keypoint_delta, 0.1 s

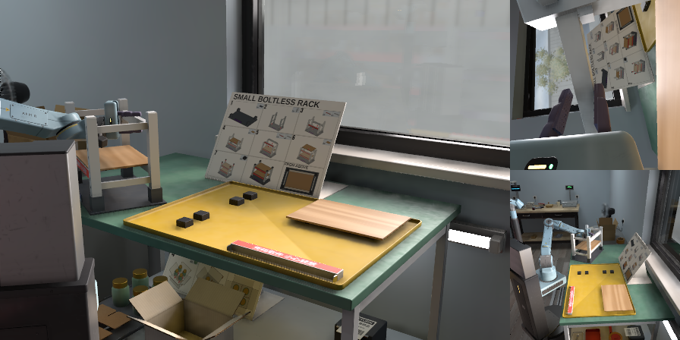R -335 295 1572, 100 -1 5, 1 100 0, 34. Base. Camera 492, 0 26 97, 100 0 0

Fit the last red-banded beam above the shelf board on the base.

R491500495500502500500502500
